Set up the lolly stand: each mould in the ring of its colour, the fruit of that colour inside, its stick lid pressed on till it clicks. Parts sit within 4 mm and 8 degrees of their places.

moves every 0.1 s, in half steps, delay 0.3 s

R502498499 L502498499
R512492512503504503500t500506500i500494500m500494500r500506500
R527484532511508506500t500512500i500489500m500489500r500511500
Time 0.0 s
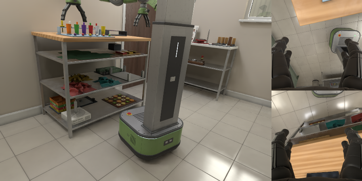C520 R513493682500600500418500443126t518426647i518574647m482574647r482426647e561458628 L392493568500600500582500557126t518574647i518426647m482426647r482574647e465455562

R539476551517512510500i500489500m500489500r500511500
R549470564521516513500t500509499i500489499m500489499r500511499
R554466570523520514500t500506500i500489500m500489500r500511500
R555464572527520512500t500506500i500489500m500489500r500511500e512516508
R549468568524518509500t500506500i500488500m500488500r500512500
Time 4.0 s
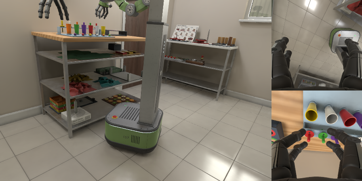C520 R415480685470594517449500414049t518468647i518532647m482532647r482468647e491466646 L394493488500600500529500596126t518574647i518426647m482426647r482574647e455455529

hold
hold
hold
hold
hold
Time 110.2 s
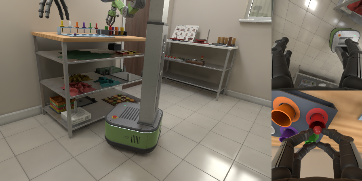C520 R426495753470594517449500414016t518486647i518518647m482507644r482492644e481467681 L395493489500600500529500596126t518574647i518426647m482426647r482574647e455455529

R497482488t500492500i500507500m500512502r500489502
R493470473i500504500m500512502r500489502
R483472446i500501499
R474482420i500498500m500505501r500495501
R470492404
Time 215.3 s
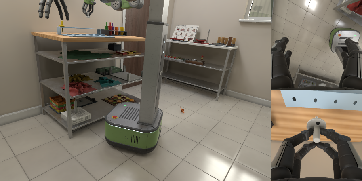C520 R381476702472594521438499421009t518487647i518513647m482506644r482492644e459455660 L394493489500600500529500596126t518574647i518426647m482426647r482574647e455455529

R563488591502508499500
R565488592502508499500
R565488592500508500500
R565490592500508500500
R564488592502508499500
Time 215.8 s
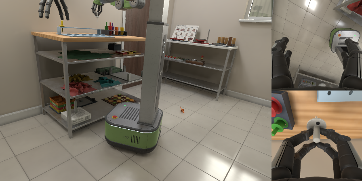C520 R398473727475594523433500426009t518487647i518513647m482506644r482492644e466452671 L395493489500600500529500596126t518574647i518426647m482426647r482574647e455456529

R564488592502508499500
R565488590500508500500
R565488590502508499500
R565488590503508501500
R565488590503508501500
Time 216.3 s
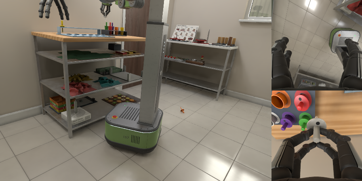C520 R415470752477594524428500431009t518487647i518513647m482506644r482492644e471448684 L395493489500600500529500596126t518574647i518426647m482426647r482574647e455456529

R564492588500508500500
R560498585500508500500
R555508579503506501500
R547530565503506501500
R537550551502506499500
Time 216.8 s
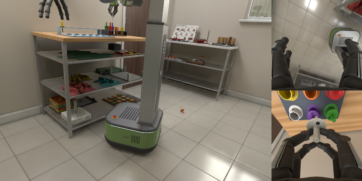C520 R432468777478594526423500436009t518487647i518513647m482506644r482492644e477440698 L395493489500600500529500596126t518574647i518426647m482426647r482574647e455456529

R526552535
R518542521503502501500
R508522509
R503506501
hold
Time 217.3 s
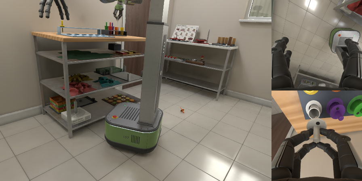C520 R443478795480594527420500440009t518487647i518513647m482506644r482492644e482438708 L395493489500600500529500596126t518574647i518426647m482426647r482574647e455456529

hold
hold
hold
R500498496
R501496493
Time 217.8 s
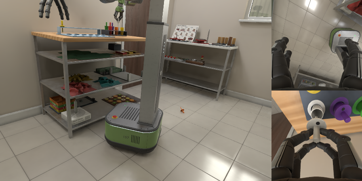C520 R444480796479594528420500440009t518487647i518513647m482506644r482492644e482439708 L395493489500600500529500596126t518574647i518426647m482426647r482574647e455456529

hold
hold
hold
R499522498t500512495i500485495m500493497r500508497
R499548498t500517491i500477489m500485492r500516492
R501558497t500520490i500473487m500482490r500519490
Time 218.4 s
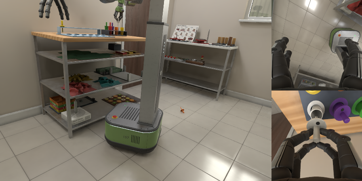C520 R444480795479594528420500440009t518487647i518513647m482506644r482492644e482439707 L395493489500600500529500596126t518574647i518426647m482426647r482574647e455456529

R502550499i500472486m500481490
R504540498m500482490
R504528498
R504522498
R503524497
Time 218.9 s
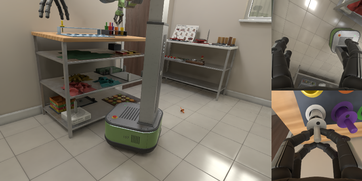C520 R444491795480594527420500440008t518489646i518513647m482505643r482494644e482444706 L395493489500600500529500596126t518574647i518426647m482426647r482574647e455456529

R503532497
R502538499
R502538499
hold
hold
